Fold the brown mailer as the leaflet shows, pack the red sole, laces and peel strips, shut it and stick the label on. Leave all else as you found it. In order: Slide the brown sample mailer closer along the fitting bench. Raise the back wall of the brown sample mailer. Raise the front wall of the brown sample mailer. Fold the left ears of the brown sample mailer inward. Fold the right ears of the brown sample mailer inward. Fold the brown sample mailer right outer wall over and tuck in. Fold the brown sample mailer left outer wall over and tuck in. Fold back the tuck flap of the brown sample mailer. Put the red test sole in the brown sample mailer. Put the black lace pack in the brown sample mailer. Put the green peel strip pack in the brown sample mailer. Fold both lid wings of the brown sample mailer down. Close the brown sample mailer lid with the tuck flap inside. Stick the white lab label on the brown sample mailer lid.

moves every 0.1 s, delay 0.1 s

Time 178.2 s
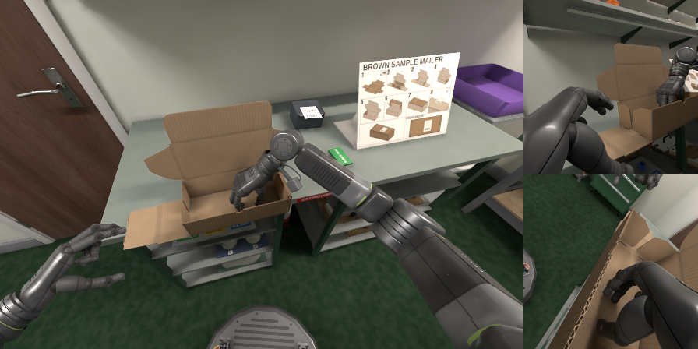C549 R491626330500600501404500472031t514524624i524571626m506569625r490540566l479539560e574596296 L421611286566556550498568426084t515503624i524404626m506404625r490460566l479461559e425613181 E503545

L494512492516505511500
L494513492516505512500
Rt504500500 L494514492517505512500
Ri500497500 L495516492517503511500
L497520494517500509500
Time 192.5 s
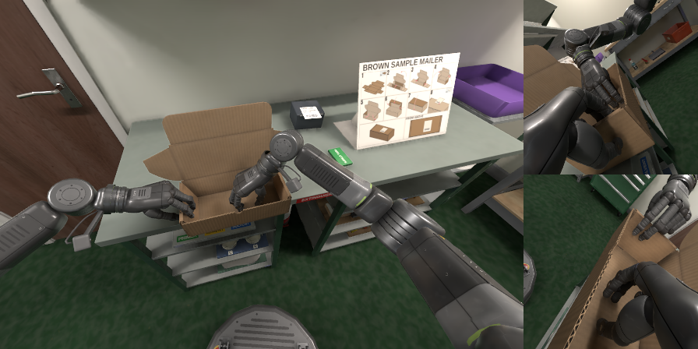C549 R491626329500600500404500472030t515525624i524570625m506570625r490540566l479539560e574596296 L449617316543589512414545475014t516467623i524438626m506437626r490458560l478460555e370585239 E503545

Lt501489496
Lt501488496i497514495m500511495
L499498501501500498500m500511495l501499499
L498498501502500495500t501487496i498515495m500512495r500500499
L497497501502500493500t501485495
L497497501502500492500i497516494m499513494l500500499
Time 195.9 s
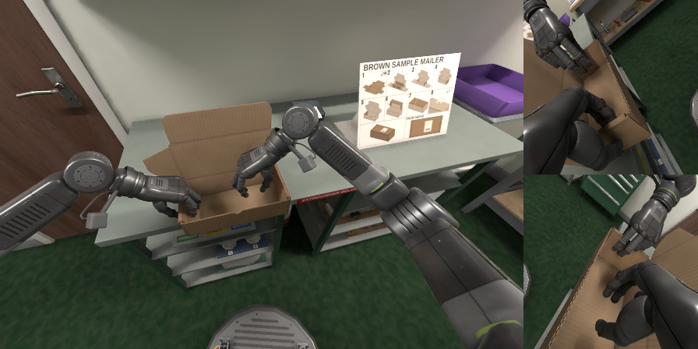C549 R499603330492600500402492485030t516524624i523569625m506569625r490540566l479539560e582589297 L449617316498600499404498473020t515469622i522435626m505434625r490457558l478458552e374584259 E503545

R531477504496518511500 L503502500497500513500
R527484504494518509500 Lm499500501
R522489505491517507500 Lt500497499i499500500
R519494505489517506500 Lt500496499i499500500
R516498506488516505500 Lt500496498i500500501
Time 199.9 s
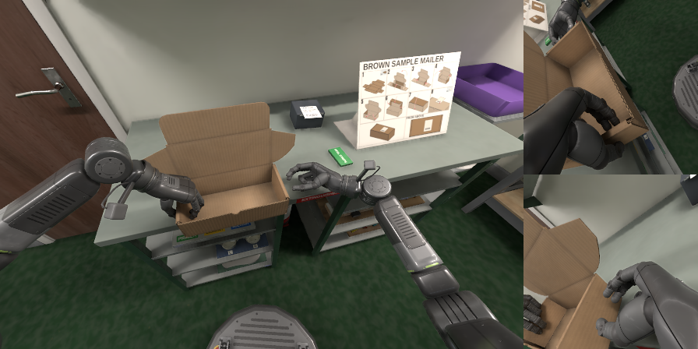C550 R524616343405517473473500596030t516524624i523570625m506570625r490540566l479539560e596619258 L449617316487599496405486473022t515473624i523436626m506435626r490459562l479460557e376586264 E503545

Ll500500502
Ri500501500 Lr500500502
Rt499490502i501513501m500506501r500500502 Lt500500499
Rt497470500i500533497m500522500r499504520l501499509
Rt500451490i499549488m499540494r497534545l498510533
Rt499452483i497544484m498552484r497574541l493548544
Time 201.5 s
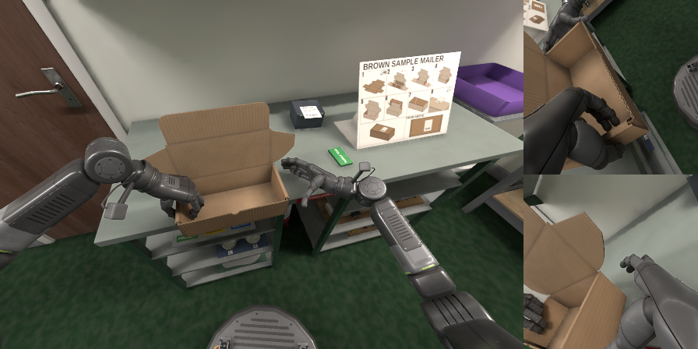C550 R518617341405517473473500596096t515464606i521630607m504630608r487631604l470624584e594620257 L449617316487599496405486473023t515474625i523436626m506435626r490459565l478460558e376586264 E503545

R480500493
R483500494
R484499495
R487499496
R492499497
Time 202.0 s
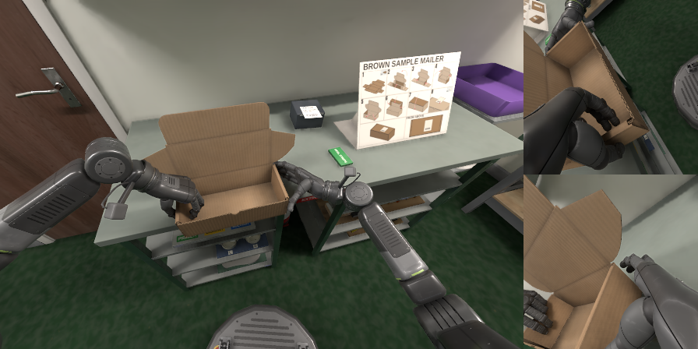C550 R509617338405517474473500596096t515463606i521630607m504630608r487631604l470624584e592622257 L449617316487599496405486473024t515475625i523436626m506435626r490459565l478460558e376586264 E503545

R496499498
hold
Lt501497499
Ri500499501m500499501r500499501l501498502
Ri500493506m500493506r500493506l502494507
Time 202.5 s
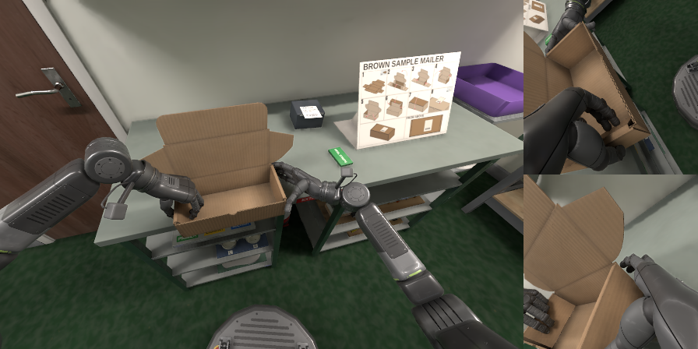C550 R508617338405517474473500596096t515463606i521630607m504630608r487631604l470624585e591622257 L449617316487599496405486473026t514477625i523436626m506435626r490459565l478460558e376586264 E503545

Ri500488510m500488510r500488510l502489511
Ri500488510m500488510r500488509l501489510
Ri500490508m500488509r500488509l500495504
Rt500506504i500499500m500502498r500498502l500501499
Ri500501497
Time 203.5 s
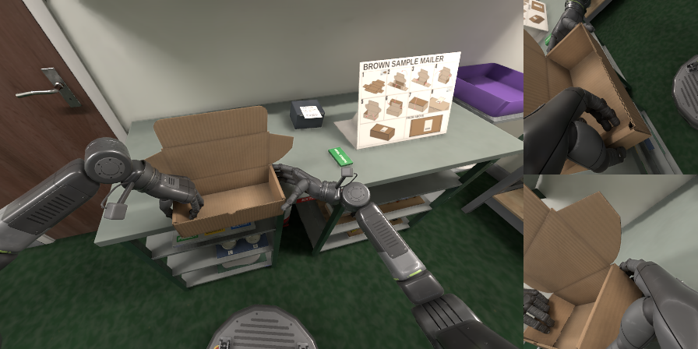C549 R508617338405517473473500596096t516473614i521621615m504619617r487618616l472610598e591622257 L448618316487599496405486473028t515479625i523436626m506435626r490459565l478460558e376586264 E503545

Rt498500500i500493504
Rt498500500i500492504m500496502
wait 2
Rt498502501i500492504m500495501r501493503 L499499499500500501500t501491498i500501499m500502499
L497499499t502479495i500505498m500506497r500500499
Rt498504502i500491504m500495501r501492503 L495499499499501502500t503468490i499511496m499512495r500500497l500500498
L495499499499501502500t504463486i498515495m499514494
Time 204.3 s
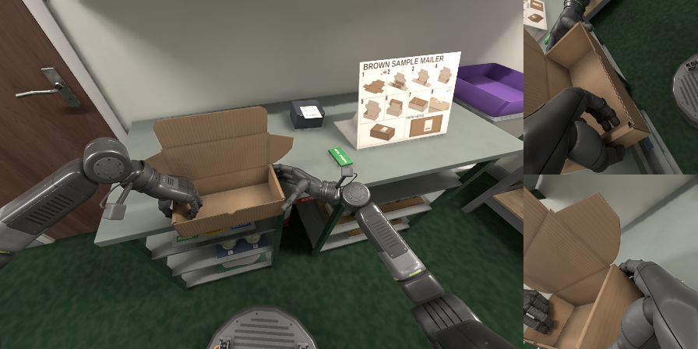C550 R509617338405517474473500596096t515472614i521619616m504618618r488617616l472610598e591622257 L447618316486599496405485473018t515473624i524439624m506439624r490459564l478460558e376585263 E503545

Rt498505502i500490504m500494502r500491503 L495499499r500500497l501499498
L495499499500500502500i498513495m499513494r500500497l501499498
Rt497505502i500489505m500493502r500490504 Ll501499498
L499499499500501500500t504472488r499500497l500500498
Rt496506502i500487505m500492502r501489504 L499499499502501494500i498511496m500510496r499499497l500500498
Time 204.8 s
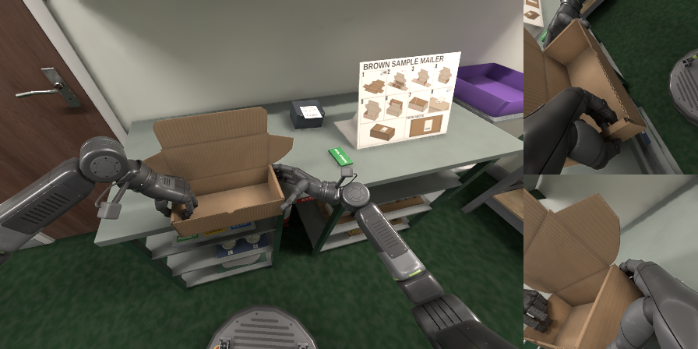C550 R508617338405517474473500596096t517475616i521620616m504617618r487617616l472610598e591622257 L445618315484599495405483474007t515466622i523444623m505444622r490459559l479459554e375584263 E503545

Rt496506503i500486506r501488504 L498498499503500487500t504472488i498512496m500510496l500500498
L498498499505499482500m500508497r500499498l500499498
Rt495508503i500485506m500491502r500486505 L498498499505499480500t503472488m500509496r500499499l500499498
L497498499505500481500m500508497r500499499
L497499499504500481500t503471487
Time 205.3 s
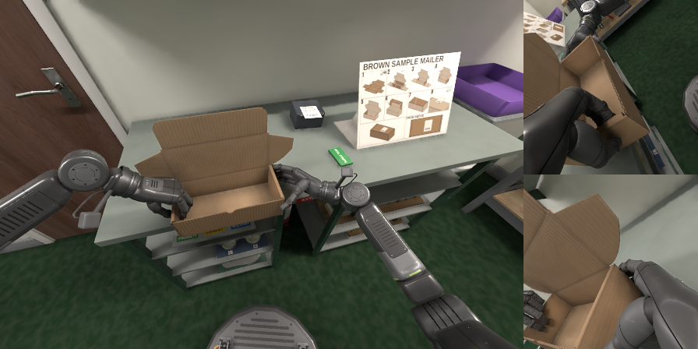C549 R508617338405517473473500596096t516475616i521619616m504617619r487616617l472610598e591622257 L444617315512599504404513475004t515465623i523446623m506446623r490456556l478458551e369578251 E503545

Rt495510503i500484506m500490502r501486505 L497499499504499480500
Rt495511504m501490503r501485505 L497500499504499480500m500508495
Ri500483507m501489503r501484505 L497500499505499480500
Rt494512505i500482507r501485505 L497500499504499481500e499504482
L498500500502499487500
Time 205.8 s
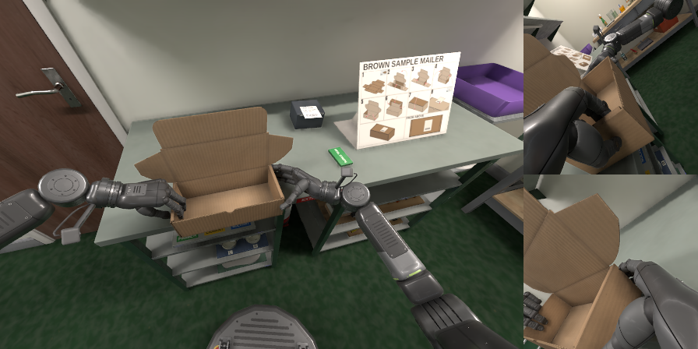C549 R508617338405517473473500596096t517474616i521618616m504616619r488615617l472610598e591622257 L444616315539592511411540477005t515464623i523445624m506445624r490456557l478458551e366574241 E503545

Rt493514505i501482506r501486504
Ri501483506r501489503 Lt503473488i498512495m499511494
hold
Rr501488504
Rm500490502r501486504
hold
L503499500499500502500
L504500500497500509500
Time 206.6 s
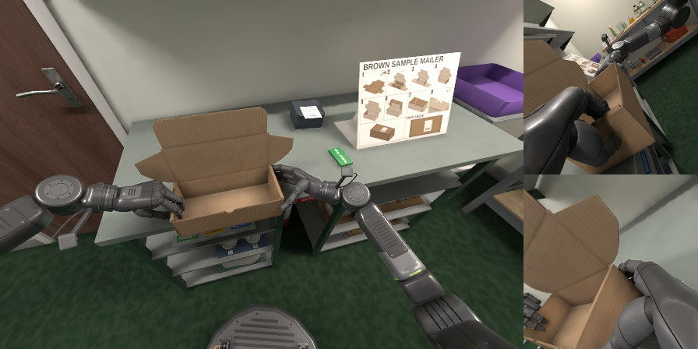C549 R509617338405517473473500596096t516473616i522617617m505615620r488615618l472610598e592622257 L443616315542590512413544477005t515464622i524444624m507444624r490456557l478458551e366575240 E503545

L504500501495501514500
Rr500485505 L504500501494501517500
L504501501494501518500t502475489i496514494m498513492
L504502501494501519500t502473488i496517493m498516491
Rm501489503r501487504 L503504501495501516500
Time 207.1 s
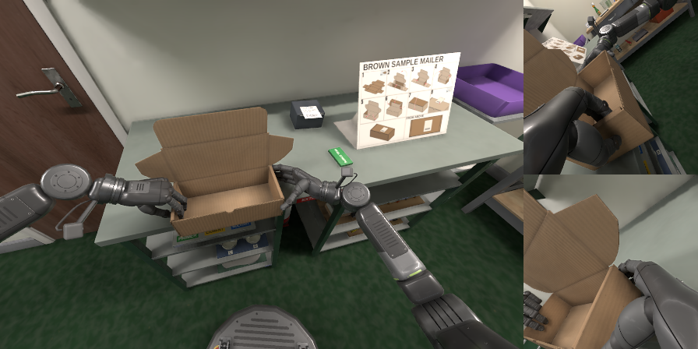C549 R508617338405517474473500596096t515474616i522616617m505615620r488614618l472610598e591622257 L443617316516599505405517475004t514464623i523445624m504445624r490457555l478458551e367575248 E503545

L501505502
L500507501498500503500t504469486i496513494m504513493
L500509500
L500510500
Rt497515505i500485505m500489502r500488504 Lm497510495
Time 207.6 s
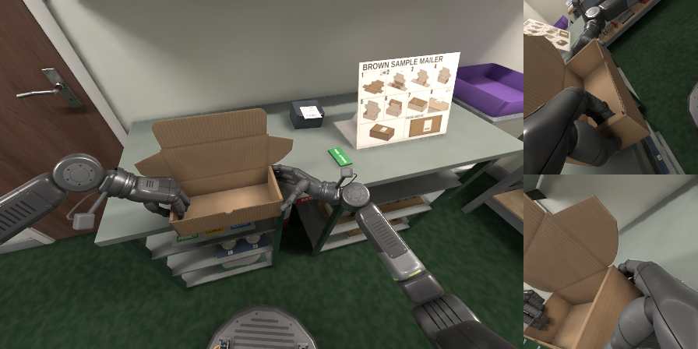C549 R508617338405517474473500596096t514474616i522616618m505615620r488614618l472610598e591622257 L443617316509600503404509475003t515465623i523447624m509446623r490456555l478458551e369577251 E503545

L500510500
Lt504469486i497514494m496511494
Rt498514505
L500510500t504472488i498512495m499510495
L500511500t503478492i499509497m501507497
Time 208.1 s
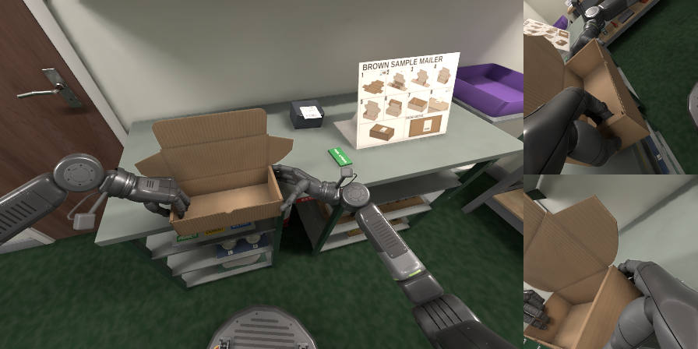C549 R508617338405517473473499596096t515474616i522616617m505615620r488615618l472610598e591622257 L443617316509600503403509476003t514465623i522446624m504446623r490456555l478458551e369577252 E503545

Lt503483495i500507498m501505498
L500512500t502486496i500506498m501504499
Lt502488497i500505498m500503499
Rt499515505i499485505m499489502r500489504 L500513500t502489497i499504498m500502499
L499513500t502490497i499503499
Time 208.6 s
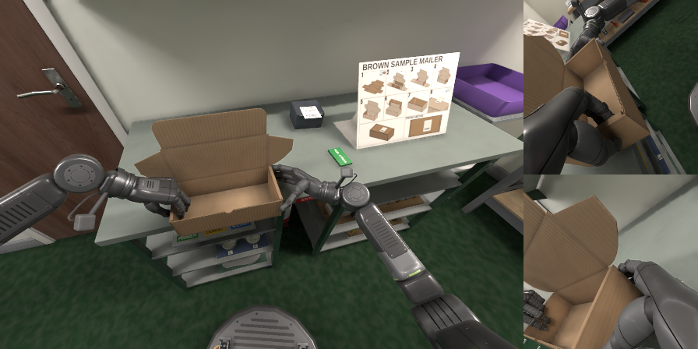C549 R508617338405517473473499596096t515474616i522616617m505615620r488615618l472610598e591622257 L443618316509600504403509476005t514466624i523447625m506446624r490456555l478458551e368577251 E503545

L499513500t501490497i499502499m500501499
L499513500t501491498m500501500
hold
Lt501492498m500501500
Li500502500
hold
Li500501500r500501502
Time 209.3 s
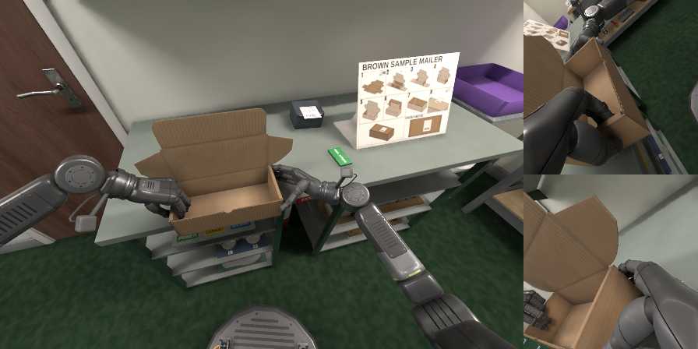C549 R508617338405517474473499596096t516474616i521616617m504615620r488615618l472610598e591622258 L443618317508600505403509476005t515466624i523447625m506446623r490457555l478459552e368577251 E503545

Lt502485495i499505498m500503498r500501503l501501502
Lt503476491i498509496m499508496
Lt503472488i498511495m499510495r500501502l500500501
Lt503471488i498511495r500500502
Ll500499499
Lr500500501
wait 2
L498505501
R497500504 L496499504497501499500
R494500515 L494498516497501499500
R492499529499500500500 L492499528
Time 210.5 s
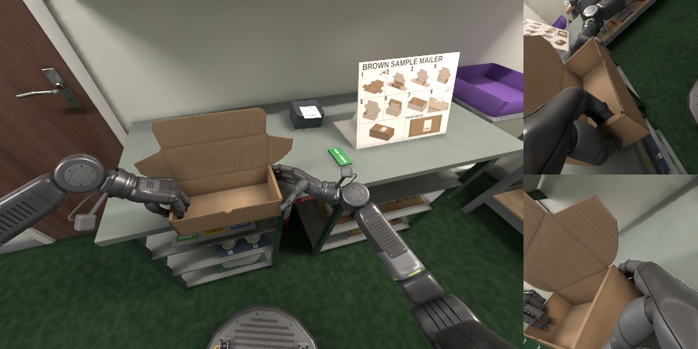C549 R508617339405517473473499596096t517474616i521616617m504615620r488615618l472610598e590622259 L442618317508600503403508477004t515465624i523447625m506446624r490456555l478458551e369578252 E503545

R491499537 L492500535
R491500538t495514505i501484506m501489502r500490503 L492501536499499500500
R491500537500500500500 L492501536
R491500537 L492501536500499500500
R490499538 L492501536
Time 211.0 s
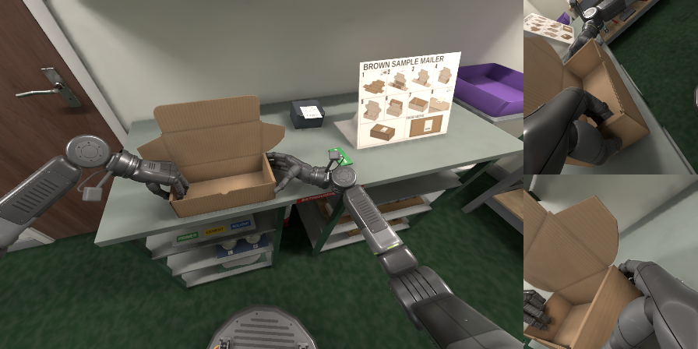C549 R503617358406517472471500596096t517474616i521616618m504614620r487614618l472610598e579617274 L438617335508600502403509476004t515465624i523447625m506446624r490456555l478458551e377586264 E503545

R491499535500500499500 L492501533500499500500
R494499523 L495501522
L499501510499499500500
R500500500500501500500
hold
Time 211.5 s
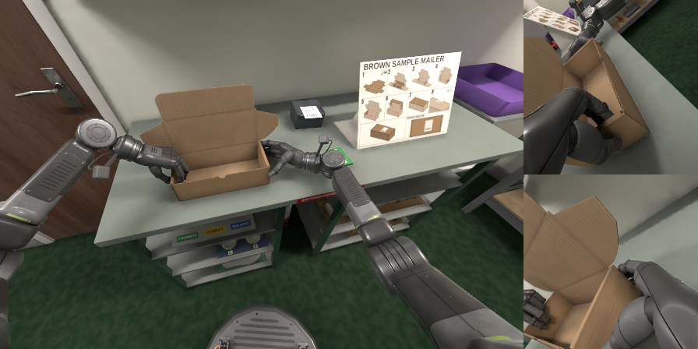C550 R500617367406517471471500596096t516474616i522616618m505614620r487614618l472610598e573612282 L435617344508600502404508475004t515466624i523447625m506446624r490456555l478458551e381588270 E503545

hold
Rt499508504i500492503m500495501r500495502
Rt501500500i500500501m500500501r500500501
Rt497500499i500501499m500501499r500501499l500501499
Rt502499499i500502499m500502499r500502499l500502498
Rt499498499i500501499m500502498r500502498l500503498
Rt498497498i500502498m500502498r500502498l500503498
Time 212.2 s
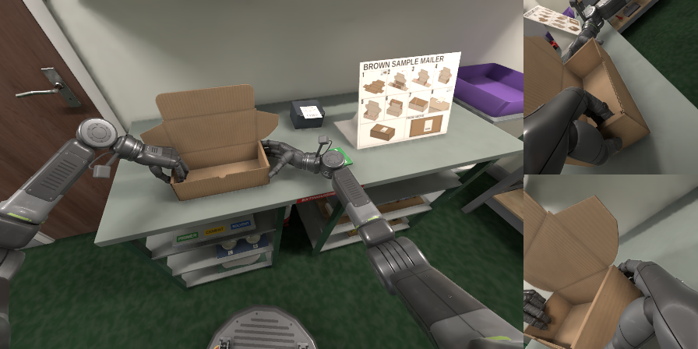C550 R500617367406517471471500596096t516472615i522619616m504617619r487617617l472611597e573612282 L435618344508600503404508475004t515465624i523447625m506446624r490456555l478458551e381588270 E503545

Rt500496496i500506495m500507495r500506494l499508493
Rt501496495i500507494m500506495l499507493
Rt500499498r500507494
Rt499501500i500501499r500504497
R506499500500501500500i500498502l501500500
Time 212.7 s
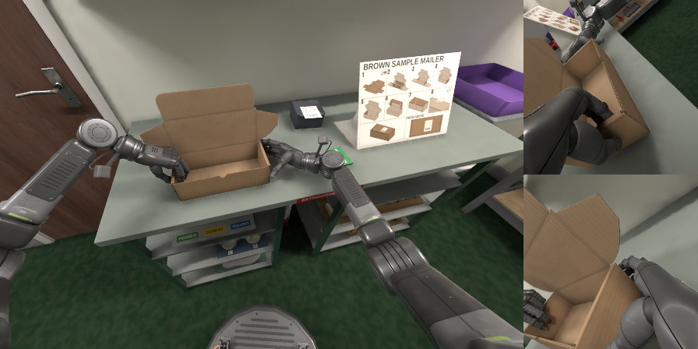C550 R500617367406517472471500596096t516467611i522626610m504624614r487624610l470620589e573612282 L436618344508600503404509475004t515465624i523446625m506446624r490456555l478458551e381588270 E503545

R515499501500502500500m500501500l501500500e510499498
R522499502500503500500t500501501e514498497
R525498502500503500500
R520498501
R512498500 L500500498
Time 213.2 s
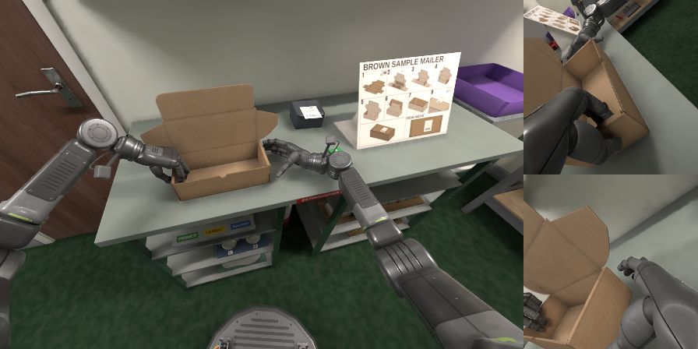C549 R508617368405517475475500597096t515469612i521624612m504625613r487625610l471620589e578612281 L436618344508600503404509475004t515465624i523446625m506446624r490456555l478458551e381588270 E503545

R504499500
hold
hold
R508490493502499493500t500503501i500497502m500497502r500497502 L499499499t502479492i498509496m500508496
R515482487503497485500t500507504i500492506m500491506r500491506l501496505 L499497500499500501500t501493498i499503499m500503499
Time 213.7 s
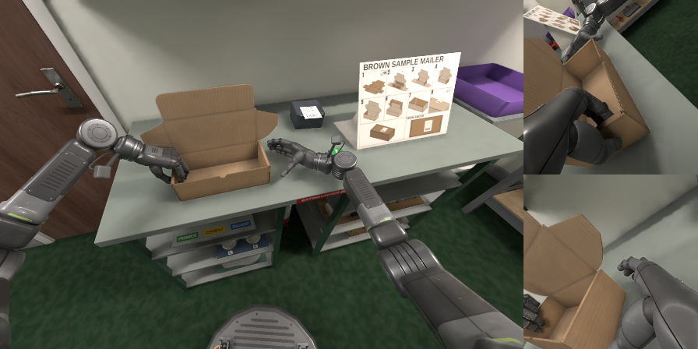C550 R510617368405518475475500597096t515469612i521624612m504625613r487625610l471620589e579612281 L436618344508600502404509475004t515465624i523446625m506446624r490456555l478458551e381588270 E503545

R519475483504496480500t500511507i500488509m500488509r500488509l501492508 L498496500t500501500i500499500m500499500
R515476483503495480500i500488508m500488508r500488508l501492508 L499493500499500502500t500501500i500499500
R509476486502494481500i500487507m500488506r500488507l500490508 L500482500499500504500t500502500i500498500m500498500
R504476488501494481500t500503502i500486505m500487504r500487504l500489507 L502469500498500506500t500502500i500498500m500498500
R499476490501494481500t500503502i500488503m499488502r500488502l500491506 L504462498499500505500t500505500i500493500m500494500r500500501l500501501
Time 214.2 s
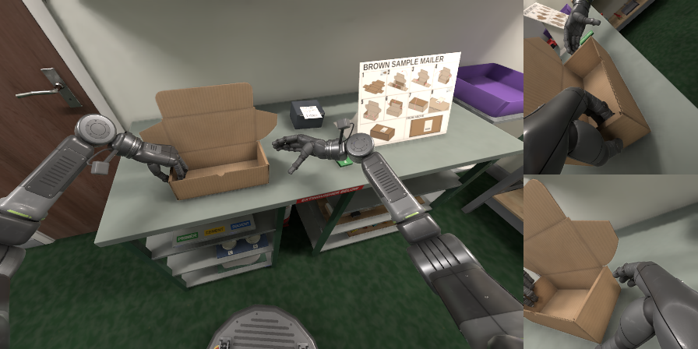C550 R516607361417547470468504595096t515481619i521608623m505608624r487609621l472609599e594601283 L435613345504600501403504475009t515468624i524444625m506444624r490457555l478458551e381585273 E503545

R495476491501493481500t500506503i500492501m499490500r500489500l501491505 L505461497499499503500t500509499i500487500m500488500r500502504l500500503
R491477492502492482500t500510504i500491500m500488500r500488500 L506462497500497501500t500512500i500484501m500484501r500504505l500501504
R488479493504490483500t500514503i500488500m500488500r500488500l500495503 L506461498501494499500t500509500i500488500r500501505l501503504
R487483494506488485500t500512502i500487500m500487500r500488500 L506461499501490498500r500501503l501502505
R487486495508486488500t500509500i500487500m500488500r500488500 L507462499501488497500m500497500r500500502l501501503
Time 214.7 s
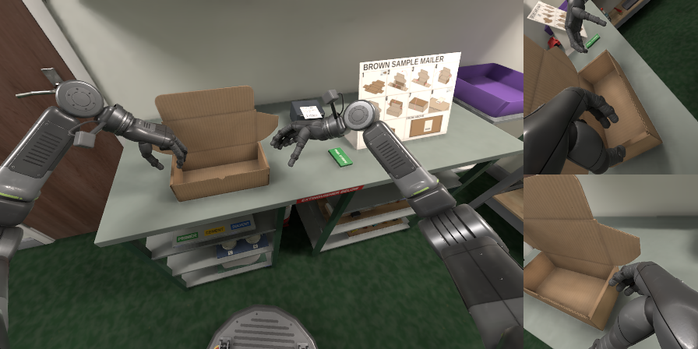C550 R513598357440571463459512590081t515494624i521589625m504589625r487589622l472598606e592588292 L437595344501600501405501470038t515480624i524427625m506427625r490459561l478461556e382579277 E503545

R488490496511485492500t500509500i500487500m500488500r500488500l500495502 L508462500501486497500i500499500r500500502e497486503
R488494497512484495500t500512500i500494500m500495500r500495500l501491503 L508462501502485497500r500500502l501500502
R489496498513484497500t500513500i500495500m500495500r500495500l501491503 L508461501502484497500r500500502
R490497498512484498500t500512500m500497500l500491501 L508463502502484496500r500500502
R490498498512484498500t500511500l500489500 L509463504503484496500r500500502
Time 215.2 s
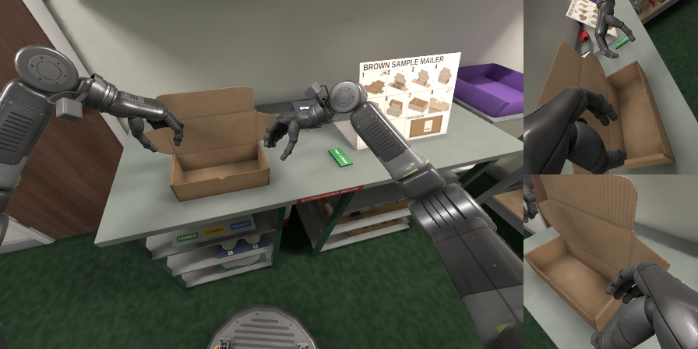C550 R508595356458584465438502578051t515510624i521576625m504577625r487577622l473589609e587584297 L440577345506600504415507448040t515481624i524426625m506425625r490460564l479461559e381573280 E503545

R490498498512484498500t501507500i500495500m500497500l500490500 L509464507503483496500
R490498498513484498500t500501500i500499500m500499500l500499500 L509464511504482496500
R490498497513484499500t500499500l500497500 L508466514504482496500
R490499497513484499500t500501500m500501500l500498500 L508468516505481497500
R490499497512484499500 L509471518506481497500
